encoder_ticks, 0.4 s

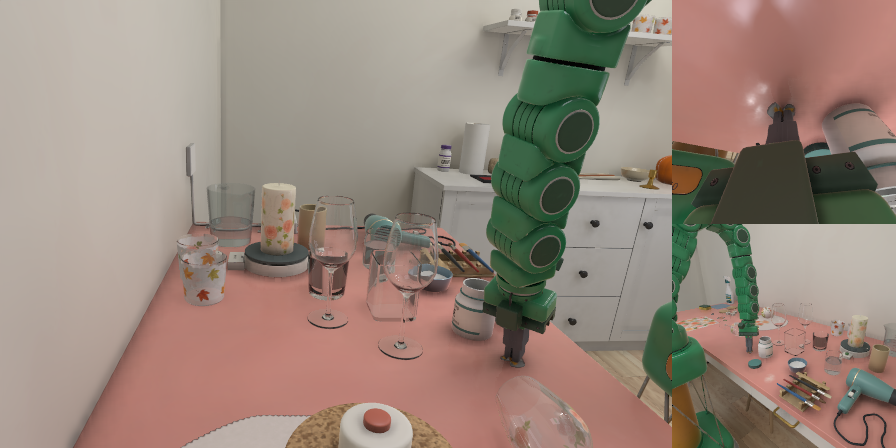R joints 9 10 -4 36 -15 5 -32, 379 -112 16, -20 -17 -97, 66 -75 0, 2. Camera 786 524 413, -15 -95 -28, -99 13 7
2150,2162,2004,2461,1874,2107,1689,2

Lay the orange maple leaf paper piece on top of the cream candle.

2149,2158,2006,2461,1872,2112,1687,0
